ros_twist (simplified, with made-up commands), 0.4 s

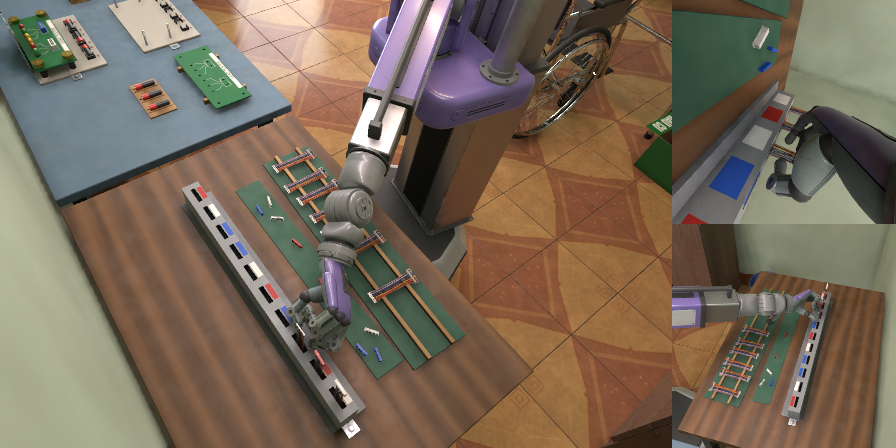R 593 528 871, 88 17 -44, -19 98 0, 10, tips 18 27 104, 18 68 105, 6 36 86, -9 31 78, -18 32 70. Base. Camera 707 788 1593, -30 -50 -81, -90 43 7

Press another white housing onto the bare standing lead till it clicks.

twist: {linear: {x: -0.074, y: -0.005, z: 0.011}, angular: {x: -0.08, y: 0.37, z: 0.21}}
gripper: {position: 0.011}
thumb: {thumb_x: 0.000, thumb_y: 0.000, thumb_z: 0.000}
index: {index_x: 0.000, index_y: 0.002, index_z: 0.000}
middle: {middle_x: 0.000, middle_y: 0.000, middle_z: 0.000}
ring: {ring_x: 0.000, ring_y: 0.000, ring_z: 0.000}
little: {little_x: 0.000, little_y: 0.000, little_z: 0.000}
cmd_vel: {linear: {x: 0.000, y: 0.000}, angular: {z: 0.000}}
